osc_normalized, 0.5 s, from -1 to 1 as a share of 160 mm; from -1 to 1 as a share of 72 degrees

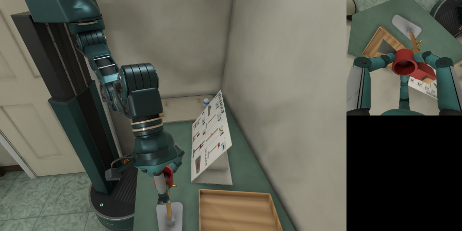R 513 -430 1119, 6 13 -99, -39 92 10, 43, tips 0 -29 151, 27 15 151, -25 14 151. Base. Camera 624 -687 1517, -23 76 -61, 96 26 -4

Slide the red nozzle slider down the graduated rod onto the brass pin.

[-0.010, -0.011, -0.544, 0.007, 0.001, 0.007, 0.62, 0.000, 0.000, 0.000, 0.000, 0.000, 0.000, 0.000, 0.000, 0.000, 0.000, 0.000, 0.000]
